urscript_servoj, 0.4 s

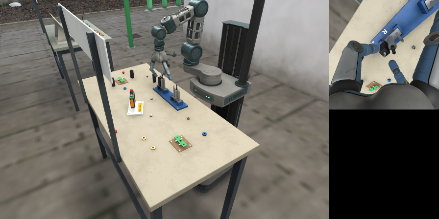R joints 80 -70 -15 134 0 60 -5, 321 -206 128, 0 0 -100, 100 -9 0, 41, tips 0 -30 158, 124 0 138, 0 30 158, -123 0 139. Torso joints 574. Base. Camera 1042 828 732, -48 -66 -58, -80 60 -2
servoj([1.3996, -1.2243, -0.2544, 2.3391, 0.0070, 1.0539, -0.0880])
rq_move(190)
set_thumb([0.000, -0.030, 0.158])
set_index([0.124, 0.000, 0.138])
set_middle([0.000, 0.030, 0.158])
set_ring([-0.123, 0.000, 0.139])
set_torso([0.574])
set_base([0.000, 0.000, 0.0000])

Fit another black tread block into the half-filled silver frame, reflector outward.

servoj([1.4935, -1.1753, -0.2094, 2.2655, 0.0094, 1.0879, -0.5806])
set_ring([-0.123, 0.000, 0.138])
